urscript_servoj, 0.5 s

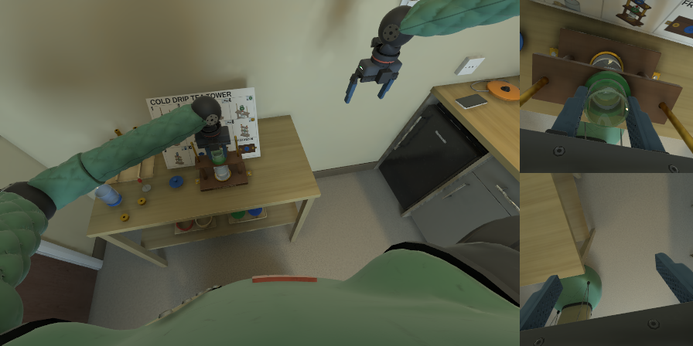R joints -40 122 18 114 104 -57 36, 662 -476 339, 0 0 -100, 0 -100 0, 110. L joints 52 32 -71 111 58 -98 71, 656 41 162, 1 0 -100, 0 -100 0, 45. Torso joints 800. Base. Camera 132 -17 806, 54 -10 -84, -19 -98 0
servoj([-0.6921, 2.1294, 0.3108, 1.9933, 1.8121, -0.9950, 0.6313]) # right
rq_move(0) # right
servoj([0.9018, 0.5638, -1.2306, 1.9358, 1.0152, -1.7041, 1.2310]) # left
rq_move(152) # left
set_torso([0.800])
set_base([0.000, 0.000, 0.0000])

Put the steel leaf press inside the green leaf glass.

servoj([0.9180, 0.5656, -1.2126, 1.9575, 1.0402, -1.7319, 1.2420]) # left
rq_move(119) # left
set_base([0.000, 0.000, -0.0003])
